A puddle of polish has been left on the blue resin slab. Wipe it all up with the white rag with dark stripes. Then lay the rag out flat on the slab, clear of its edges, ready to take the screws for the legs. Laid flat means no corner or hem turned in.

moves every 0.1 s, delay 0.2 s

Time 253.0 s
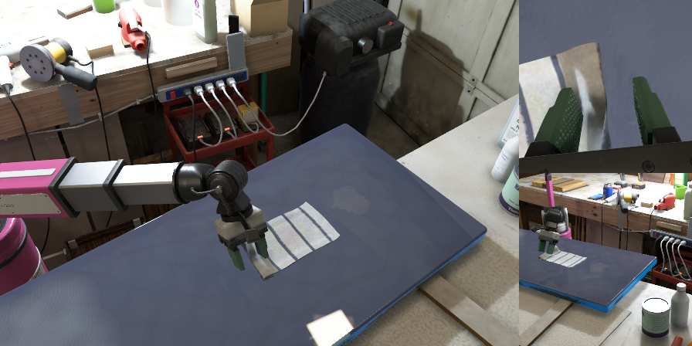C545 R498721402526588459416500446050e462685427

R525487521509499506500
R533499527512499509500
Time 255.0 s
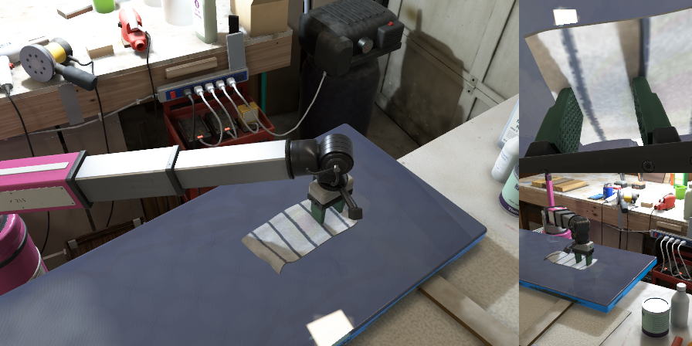C545 R544725441499600500419500441050e519681442

R527503521
R527503520
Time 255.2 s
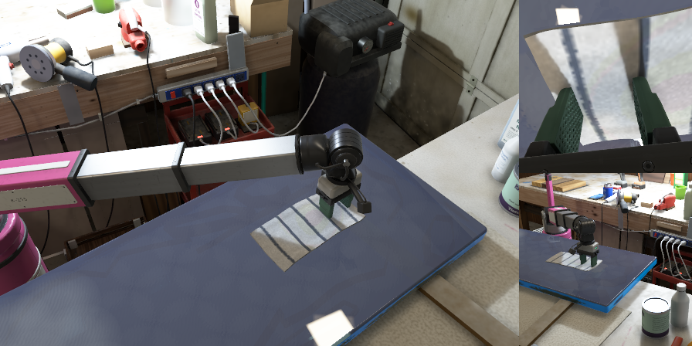C545 R550725445499600500419499441050e524681446

R528503520
R528503520
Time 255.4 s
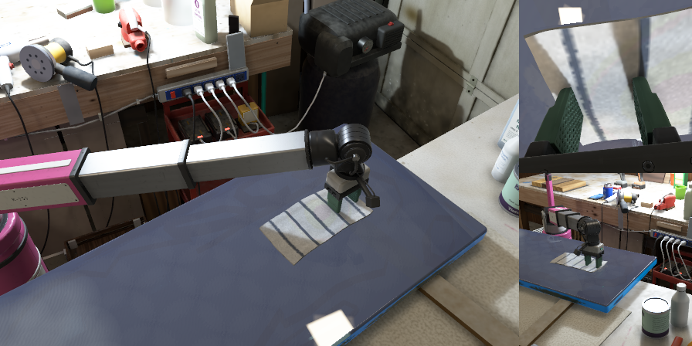C545 R555725449499600500419499441050e529681450

R526503519
R517503512
